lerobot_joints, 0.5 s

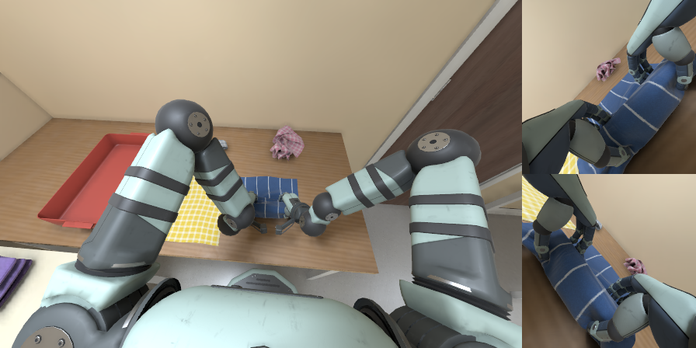R joints 106 18 39 131 25 58 -15, 404 -56 22, 10 16 -98, 96 25 14, 45, tips 13 10 105, 18 70 105, 4 66 105, -10 62 102. L joints 113 -8 35 132 54 56 43, 397 59 26, 14 -13 -98, -99 6 -15, 41, tips 13 -11 105, 18 -62 105, 4 -67 105, -11 -59 101. Torso joints 718. Base. Head 5 55. Camera 124 5 641, 57 5 -82, 9 -100 0
{"right_j1.pos": 106.1, "right_j2.pos": 18.5, "right_j3.pos": 39.0, "right_j4.pos": 130.8, "right_j5.pos": 25.5, "right_j6.pos": 58.1, "right_j7.pos": -15.4, "right_grip.pos": 56, "right_thumb_x.pos": 13.4, "right_thumb_y.pos": 10.3, "right_thumb_z.pos": 104.7, "right_index_x.pos": 17.7, "right_index_y.pos": 70.0, "right_index_z.pos": 105.2, "right_middle_x.pos": 3.7, "right_middle_y.pos": 66.1, "right_middle_z.pos": 105.1, "right_ring_x.pos": -10.4, "right_ring_y.pos": 61.7, "right_ring_z.pos": 102.2, "left_j1.pos": 112.6, "left_j2.pos": -7.7, "left_j3.pos": 35.3, "left_j4.pos": 132.0, "left_j5.pos": 54.2, "left_j6.pos": 56.2, "left_j7.pos": 43.0, "left_grip.pos": 51, "left_thumb_x.pos": 12.8, "left_thumb_y.pos": -10.8, "left_thumb_z.pos": 104.6, "left_index_x.pos": 17.5, "left_index_y.pos": -61.9, "left_index_z.pos": 104.7, "left_middle_x.pos": 4.1, "left_middle_y.pos": -67.1, "left_middle_z.pos": 105.2, "left_ring_x.pos": -10.8, "left_ring_y.pos": -59.3, "left_ring_z.pos": 101.4, "t1.pos": 718.3, "forward.pos": 0.0, "left.pos": 0.0, "turn_left.pos": 0.0, "pan.pos": 5.0, "tilt.pos": 55.0}

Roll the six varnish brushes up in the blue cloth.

{"right_j1.pos": 106.5, "right_j2.pos": 18.4, "right_j3.pos": 39.3, "right_j4.pos": 130.9, "right_j5.pos": 26.3, "right_j6.pos": 57.8, "right_j7.pos": -14.7, "right_grip.pos": 38, "right_thumb_x.pos": 12.4, "right_thumb_y.pos": 13.3, "right_thumb_z.pos": 105.8, "right_index_x.pos": 17.7, "right_index_y.pos": 68.1, "right_index_z.pos": 106.2, "right_middle_x.pos": 3.7, "right_middle_y.pos": 68.1, "right_middle_z.pos": 106.1, "right_ring_x.pos": -10.4, "right_ring_y.pos": 65.7, "right_ring_z.pos": 103.2, "left_j1.pos": 112.8, "left_j2.pos": -7.3, "left_j3.pos": 35.3, "left_j4.pos": 131.8, "left_j5.pos": 53.3, "left_j6.pos": 55.4, "left_j7.pos": 41.9, "left_grip.pos": 32, "left_thumb_x.pos": 12.6, "left_thumb_y.pos": -18.8, "left_thumb_z.pos": 104.4, "left_index_x.pos": 17.7, "left_index_y.pos": -63.6, "left_index_z.pos": 105.8, "left_middle_x.pos": 3.7, "left_middle_y.pos": -64.1, "left_middle_z.pos": 105.2, "left_ring_x.pos": -10.8, "left_ring_y.pos": -64.3, "left_ring_z.pos": 103.4, "t1.pos": 717.9, "forward.pos": 0.0, "left.pos": 0.0, "turn_left.pos": 0.0, "pan.pos": 5.0, "tilt.pos": 55.0}
